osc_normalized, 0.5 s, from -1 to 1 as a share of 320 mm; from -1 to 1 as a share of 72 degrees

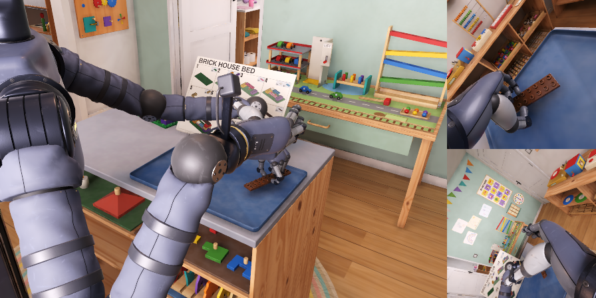R 443 -242 1174, 40 92 3, 90 -39 -19, 96, tips 15 -12 123, 21 106 124, 4 106 125, -13 107 122, -28 104 102. L 640 33 803, 0 0 -100, -17 98 0, 16, tips 18 -25 107, 17 -67 107, 7 -45 63, -10 -41 57, -22 -41 51. Base. Camera 123 -782 1421, 36 80 -47, 92 -40 2

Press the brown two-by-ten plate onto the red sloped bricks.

[0.000, 0.000, 0.000, 0.000, 0.000, 0.000, -1.00, 0.000, 0.000, 0.000, 0.000, 0.000, 0.000, 0.000, 0.000, 0.000, 0.000, 0.000, 0.000, 0.000, 0.000, 0.000, -0.078, 0.184, 0.045, 0.000, 0.005, 0.142, 0.98, 0.000, 0.000, 0.000, 0.000, 0.000, 0.000, 0.000, 0.000, 0.000, 0.000, 0.000, 0.000, -0.002, -0.005, -0.004, 0.000, 0.000, 0.000]
